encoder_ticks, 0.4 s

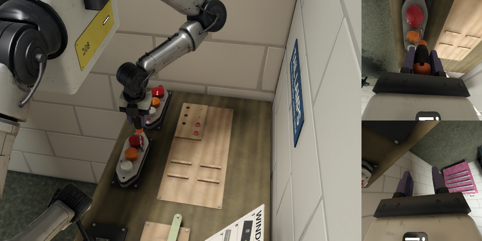R joints -1 55 -85 118 -148 55 101, -4 -207 116, -38 23 -90, -51 -86 0, 44. L joints 50 29 -133 133 21 -81 -143, 105 134 198, -1 0 -100, 100 2 -1, 31. Torso joints 692. Camera 423 -656 1010, -15 70 -70, 98 20 -1
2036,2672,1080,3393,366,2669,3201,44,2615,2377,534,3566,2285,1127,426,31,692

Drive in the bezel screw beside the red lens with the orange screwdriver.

2036,2672,1080,3392,366,2669,3201,44,2474,2465,700,3567,2256,1072,804,0,693
